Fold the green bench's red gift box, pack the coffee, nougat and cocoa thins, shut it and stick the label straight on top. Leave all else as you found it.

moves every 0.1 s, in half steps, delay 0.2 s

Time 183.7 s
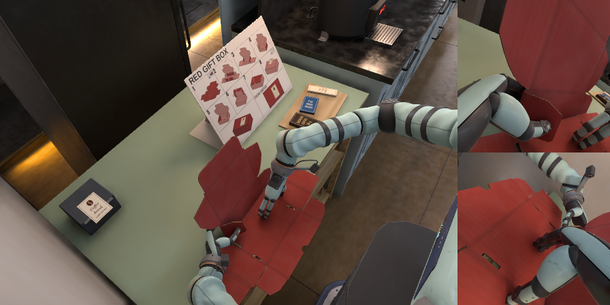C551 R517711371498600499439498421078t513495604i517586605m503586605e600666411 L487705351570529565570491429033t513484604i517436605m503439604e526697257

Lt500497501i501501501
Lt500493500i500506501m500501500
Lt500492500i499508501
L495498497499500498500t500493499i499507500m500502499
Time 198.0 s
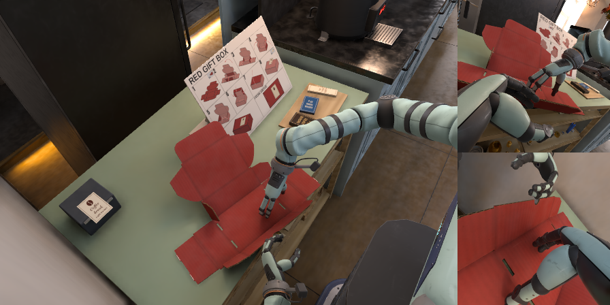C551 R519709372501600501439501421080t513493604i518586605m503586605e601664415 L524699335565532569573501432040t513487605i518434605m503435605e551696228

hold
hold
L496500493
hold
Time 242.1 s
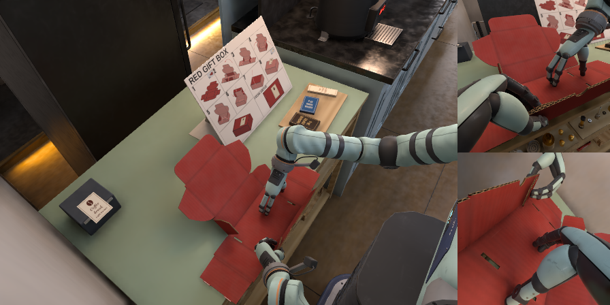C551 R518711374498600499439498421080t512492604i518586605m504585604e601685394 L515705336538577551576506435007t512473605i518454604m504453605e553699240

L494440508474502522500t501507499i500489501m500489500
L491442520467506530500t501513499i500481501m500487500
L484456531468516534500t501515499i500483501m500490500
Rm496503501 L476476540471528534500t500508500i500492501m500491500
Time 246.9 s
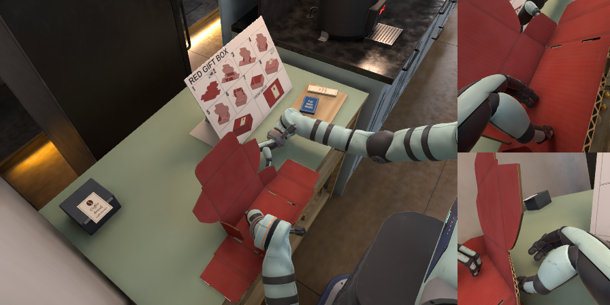C551 R508706396489537408401500512037t512516604i518566605m503565605e596681396 L504711351499600500540500409041t513488604i518433605m503434605e521692260

R527500473t501494501 L499516498
R520500473500506500500 Lt500493500i499500500
R507500474500516500500t501497500
R494500474500526500500
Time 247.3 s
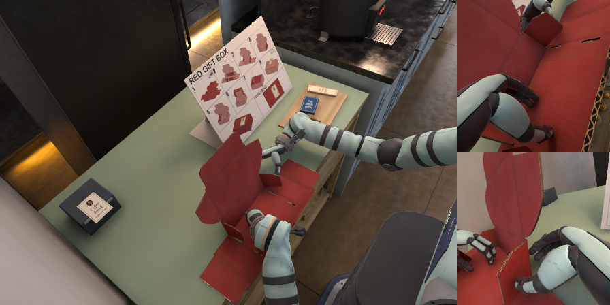C551 R514706391490538408401500511041t512513605i518567605m503565605e604687394 L504711351499600501540501409041t512488605i518433606m503434605e521692260

R485498473499532498500i500498500e536526465 Lt501492499
R485496479500528500500t501501500i500499500e529516479
Rt501507500i500496500m500498500 Li500501500
R496498495498504501500t501513498i500493499m500497499 Lt501492499
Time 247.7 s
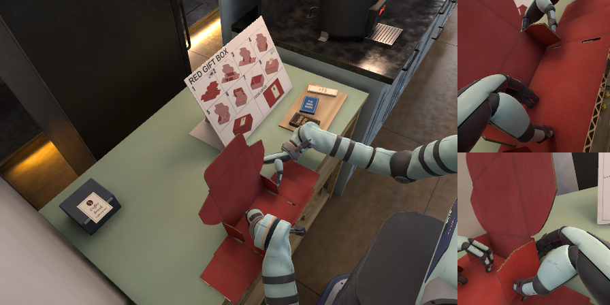C551 R512706386472538412405501531043t513510605i518567605m503565605e612693387 L504711351499600500540500408041t512488605i518434606m503434605e521691261

Rt500507499i500495499
Rt500506499i500494499m500497500 Lm500499500
Rt500503500i500494500
Rt500501500i500496500 Lt501492499i500501499
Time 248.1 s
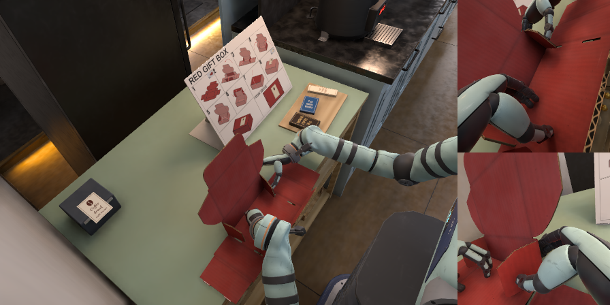C551 R512706385468538413406500534034t513518604i517565605m503563604e614694385 L504711351499600501540501409040t513487604i518434605m503435605e521691260

Rt500500501i500497500
Ri500496500
R495498497493508501500t501508499i500491499m500498500e506504498
R486496493486520501500t501510497i500490498m500497499e514508491 Lt500492500m500499501
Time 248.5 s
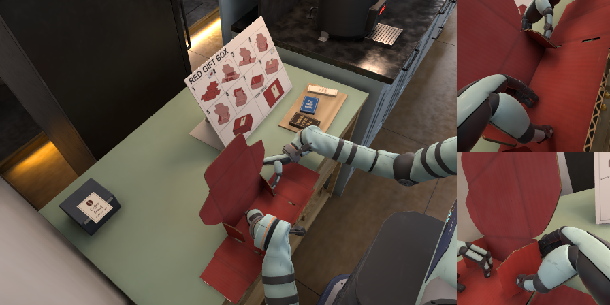C551 R511706385468538413406500534033t513517604i517564605m503561605e614694385 L504711351500600500540500409040t513487604i518434605m503434605e521691261

R484496490487518500500t501514497i500488498m500494499e508506491 Li499502501
R485496489492508496500t501512497i500490498m500494499
R488498489495502494500t501510498i500490498m500495499
R492498491496500495500t501509498i500490498m500495500 Lm501499501
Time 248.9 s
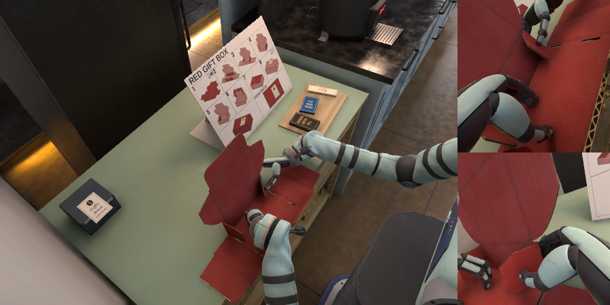C551 R509705384459531414410504544018t513526603i517556604m503557604e615695384 L504711351500600500540500409040t513487604i518434605m503434605e521691261

R495498494497500497500t501508498i500491498m500496500
R496498498497500497500t501509497i500491497m500495499 Li500502500
Rt501509497i500491498m500495499
R497498497t501511496i500491497m500495499
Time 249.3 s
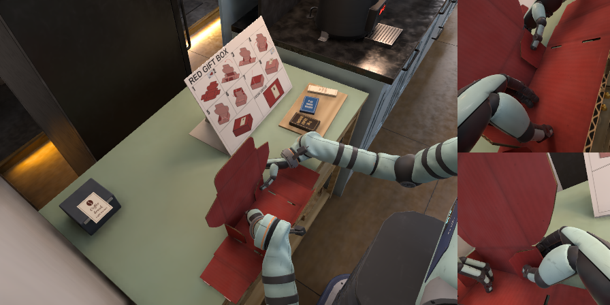C551 R508705383460530413411508544005t513533602i517549603m503551604e614695385 L504711351499600500540500409040t512487605i517434605m504434605e521691261

Rt501512496i500490497 Lt501493500
Rt502514494i500488495m500495498 Lm500499501
Rt502516494i499487495m501494498
Rt502517493i499486495
Rt502518492m501494497
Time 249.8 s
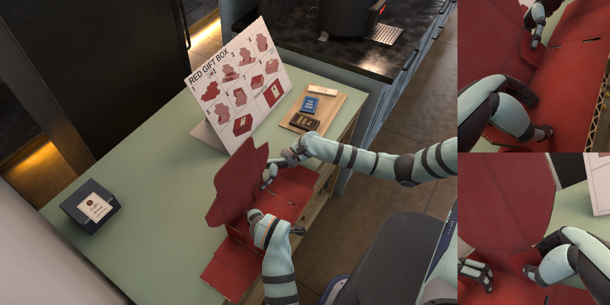C551 R508705383460529413411509544002t513533602i518548603m503548604e614694385 L504711351499600500540500409039t513487605i518434605m504435605e521691261

Ri500486494m500493497 L500516497
hold
Lt501493499
Rt502516493i499488495m500494497 Lm499498500
Rt501507498i500495499m500498499
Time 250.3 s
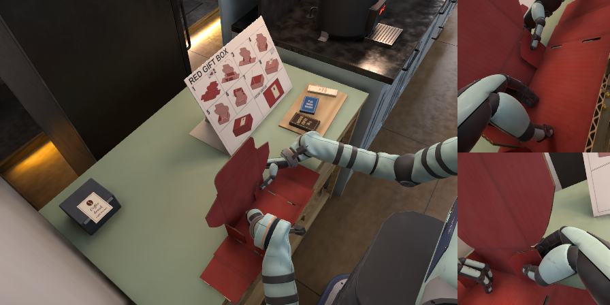C551 R508705383460529413411509544002t513533603i518548604m504547604e614694385 L504711351499600500540500409039t513487605i518434605m504435605e521691261

Rt500499500i500501500m500501500
hold
Rt500498500i500502500m500502500 Lm500499501
Rt500498500i500502500m500502500
Rt500495500i500504500m500505500
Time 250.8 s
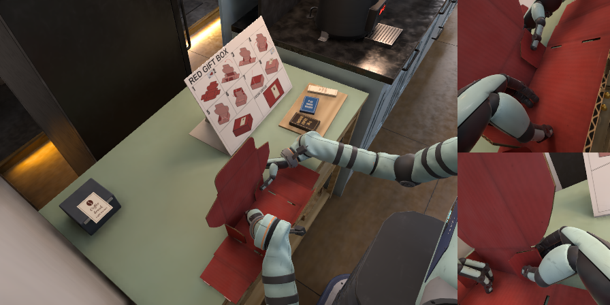C551 R508705383460529413411509544005t513532603i518549604m503549604e614695385 L504711351499600500540500409040t512487604i517434605m503434605e521691261

Rt500486501i500512501m500511501
Rt500480500i500518500m501514500
Rt500480501i500518500m500513501
Rt500489500i500513499m500507500 Lm500500501
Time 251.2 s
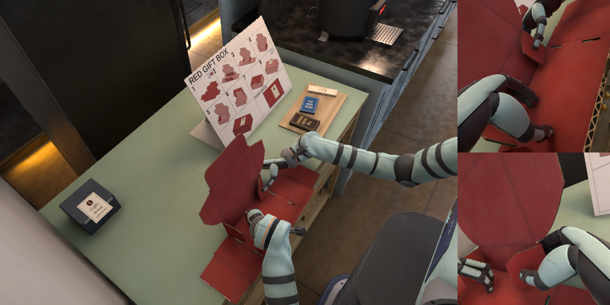C551 R507705383460529413411509544022t513523604i518559605m503557605e614695385 L504711351499600500540500409040t513487604i518434605m503434605e521691261

Rt500499501
Rt500504500i500497500
Ri500494501
Rt500503500i500493501
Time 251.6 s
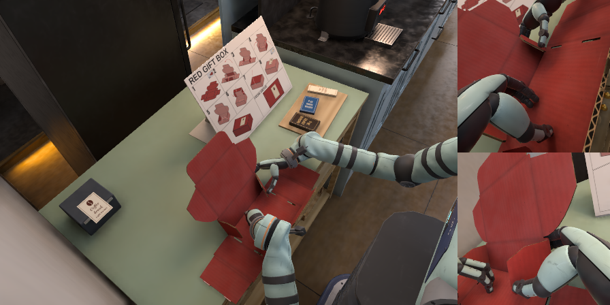C551 R507705382460529413410509544048t512509604i518574604m504566605e614695385 L504711351499600500540501409040t513487604i518434605m503434605e521691261

Rt500503500i500498500 Lt501494500i500502500
Rt501508500i500495500m500498500
R505498496514500507500t501509499 Lm501500501
R509500492530502517500t501510499i500493500m500496500e521510488
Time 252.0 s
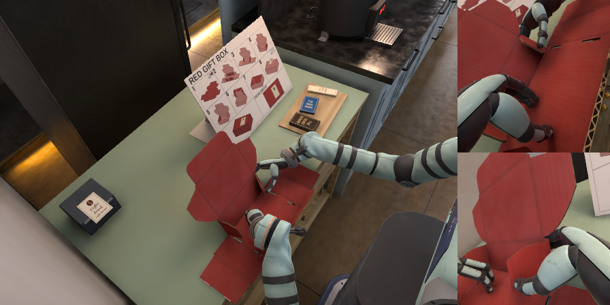C551 R507705382460529413410509544042t513513604i518569605m504566605e614694385 L504711351499600500540501409040t513487604i518434605m503434605e521691261

R512500490536504522500t500508499i500492500m500495500e530510493 Li500502500
R513500487538502523500t499503500i500495500m500497500e529510489
R513500487538502523500t499500500i500495499m500497500
R513500487536502522500e526510478
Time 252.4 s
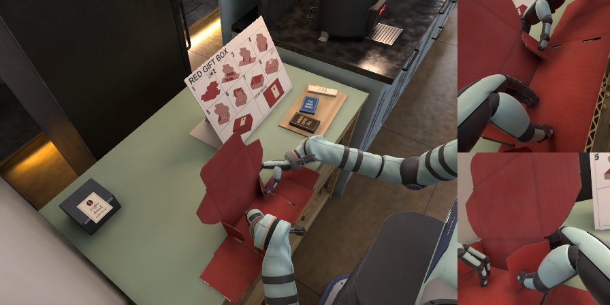C551 R509706382455540420411491545030t514521604i518566605m504562605e618696383 L504711351499600500540500409040t513487605i518434605m504434605e521691261

R508502488526502515500t500501500e519504495
R504506492t500500501i500497500e511498507
R501510494t500499500i500498500e504498507
R501512494t500498500 Lm500499500
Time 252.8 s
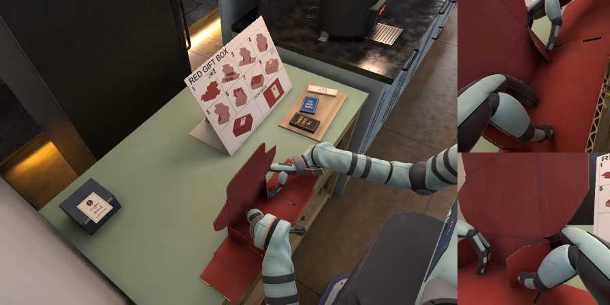C551 R511707380446551433416466542028t513522604i518565605m504560605e624698380 L504711351499600500541500409040t513487605i518435605m504435605e521691261

R501514494i500498500m500499500
R500516497t500498500m500499500 Lt500493499
R500516497
R500516497
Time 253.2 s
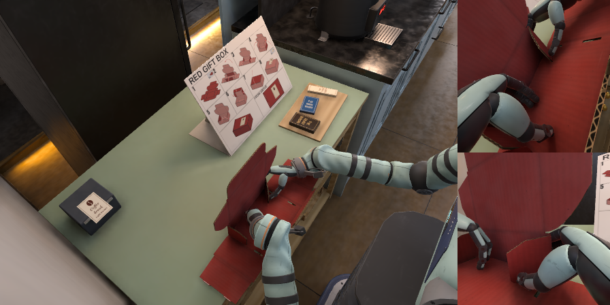C551 R511709380446551433416466542031t513520604i518566605m504561605e624698380 L504711351499600500540500409040t513487605i518435605m504434605e521691261

R500514497t498498501 Li500501500
Ri500497500
hold
Lm500501501
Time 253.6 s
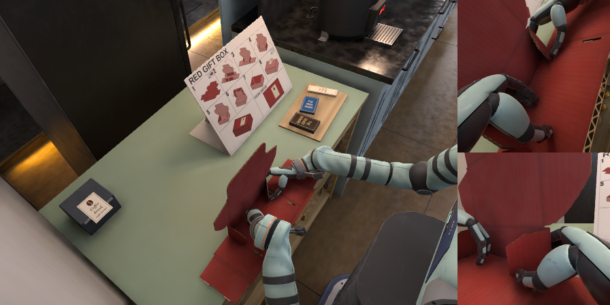C551 R512711380446551433416466541030t517522604i518567605m504562605e624698380 L504711351499600500541501409040t513487604i518434605m504434605e521691261

hold
Le525514502
Lt501494500e550526513
Le559528518
Le548520514
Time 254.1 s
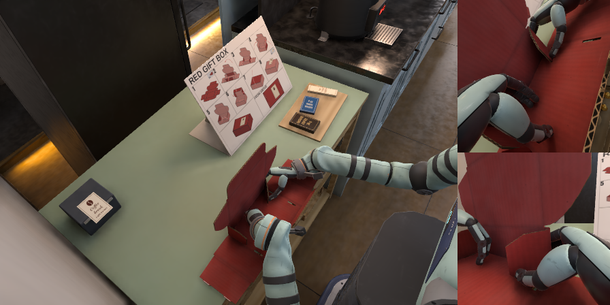C551 R512711380446551433416466541030t518523604i518567606m504562605e624698380 L504711351499600500540501409040t513487604i518434605m504434605e523692261

hold
hold
L500488497
L502458496
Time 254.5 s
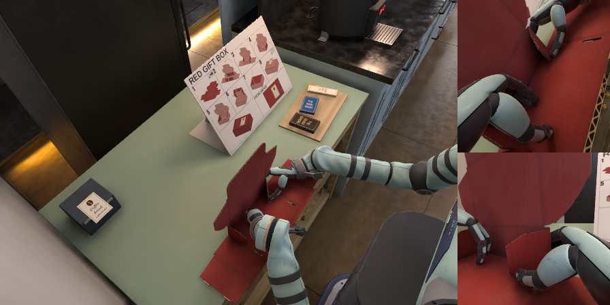C551 R512711380446551433416466541029t518523604i518567606m504562605e624698380 L504711351499600500540500409040t513487604i518435605m503434605e531696265

L502426499t500501500
L501414494502498499500t499504500i500499500m500500499e473484530
L491430476507488486500t499505500e467484501
L481456458515478472500e485496476
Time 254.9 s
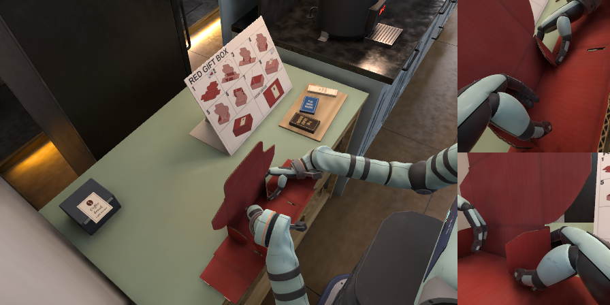C551 R511711380447551433415466541029t519522604i518567606m504561605e624698380 L504705351500600500541500409034t513482604i518435605m504435606e530696268

L474478444522470461500t500502500
L469490435524464457500
L469496432524462454500
L472500432524462454500e539514452
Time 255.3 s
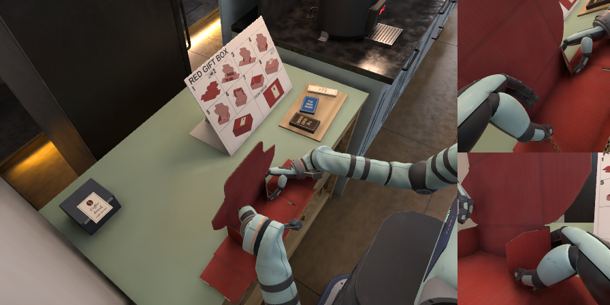C551 R511711380447551433415466541029t519522604i518567606m504561605e624698380 L501692343517598512554501416039t513486604i518434605m504435605e527695265

L484510430527460460500e567520455
L498520429532458466500e595522452
L510532427534458469500e611514434
L518538425535456473500e619498417
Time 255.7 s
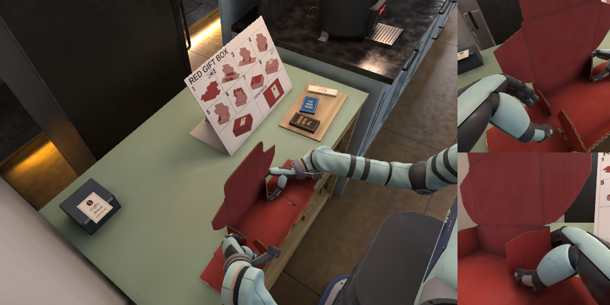C551 R511711380447551433415466541029t519522604i518566606m504561605e624698380 L496692329541582540576494435039t513487604i518434605m504435605e537698253

L520540424536454475500e623484416
L521542425536454475500e622472425
L523542427536454475500e614460434
L522538432535456476500e597456445
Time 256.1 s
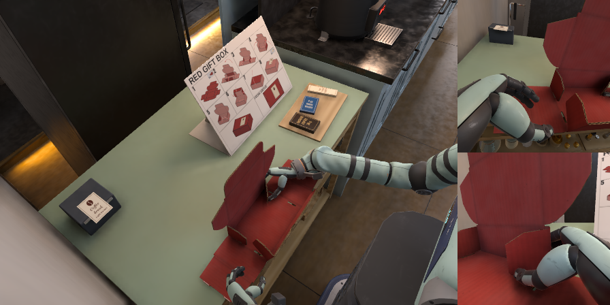C551 R511711380447551433415466541029t519522604i518566606m504561605e624698380 L499698316539561569590490458039t513487604i518434605m504434605e563698236

L514524457521472485500e555470470
L506510485
hold
hold
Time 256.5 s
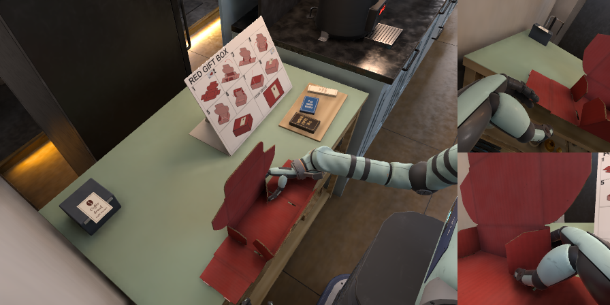C551 R512711380447551433416466541029t519522604i518566606m504561605e624698380 L502706301520534592597480486039t513487604i518434605m504434605e582690225

L492548506e478502489
R499506498 L481592511500502500500e466510500
L468564518
R499504498 L465510527
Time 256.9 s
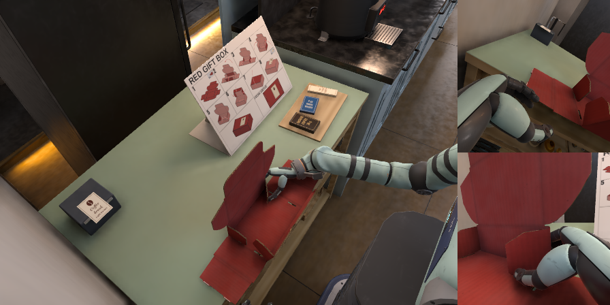C551 R512711380447551433416466541029t519522604i518566606m504561605e624698380 L502711301520533592597480486039t513487604i518434605m504434605e581690224

L478470521
L495446509500502503500
L501442507500512518500
L500448510501524533500
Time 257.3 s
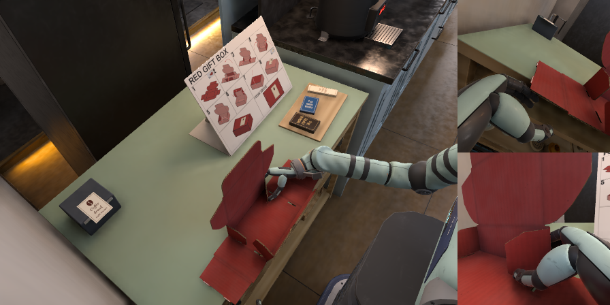C551 R511711380447551433415466541030t520521604i518566606m504560605e624698380 L495716306521533592597480485039t513487604i518434605m504434605e573693226

L501456514503532541500e466498487
L503464516503534544500
L504468517501534546500
L506470516502532543500
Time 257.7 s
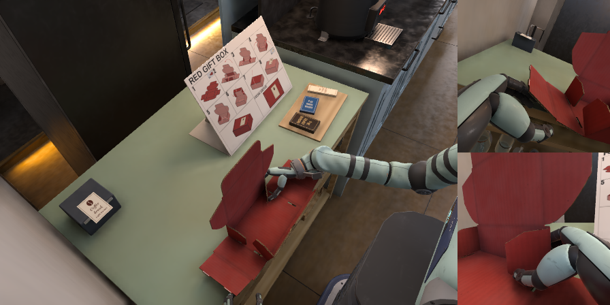C551 R511711380447551433415466541029t520521604i518566606m504560605e624698380 L496706308527538588595501470039t513487604i518434605m504434605e567692223

L505480509503520526500
L503492503
hold
L501498502500500500500
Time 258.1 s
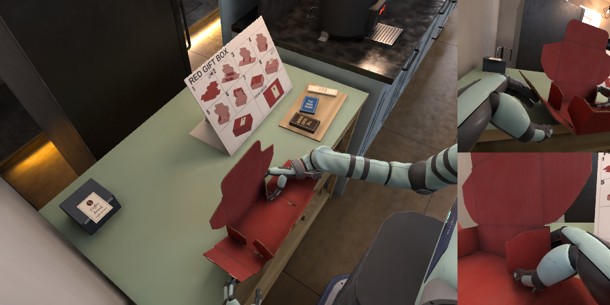C551 R511711380447551433415466541030t520521604i518566606m504560605e624698380 L496701311534546582583527451039t513487604i518434605m504434605e561692223

hold
Le504504507
Le517516530
Le527526555
Le531528568
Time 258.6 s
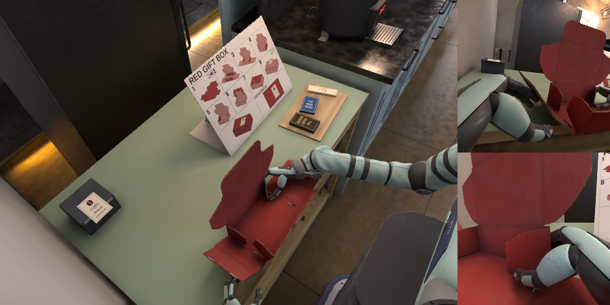C551 R511711380447551433415466541030t520521604i518566606m504560605e624698380 L496700311534546582582528451039t513487604i518435605m504434605e561692223

Le529524572
Le521518563
hold
hold
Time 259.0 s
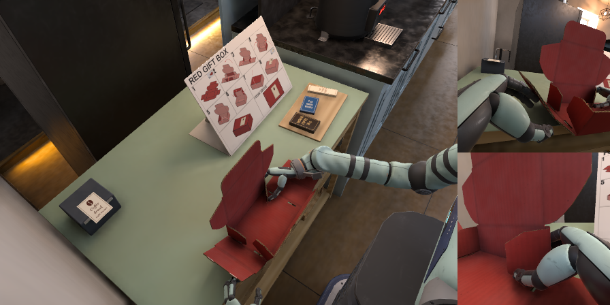C551 R511711380447551433415466541030t520521604i518566606m504560605e624698380 L496700311534546582583528451039t513487604i518434605m504434605e567698237

hold
L502488509499516521500e472496476
L505478519499530540500e445490455
L505476522502534543500e442492470
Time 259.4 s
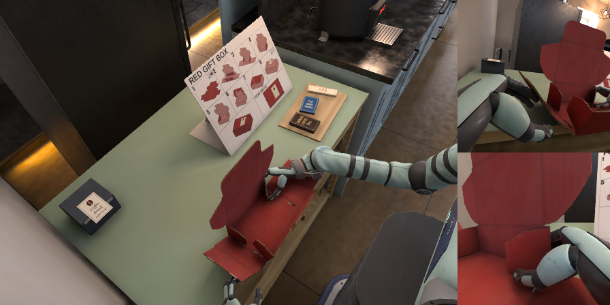C551 R511711380447551433415466541030t520521604i518566606m504560605e624698380 L496701311534546582583528451039t513487604i518434605m504434605e568699241

L505478525503534544500
L505480527501534546500
L506482529501534546500
L505484527503534544500
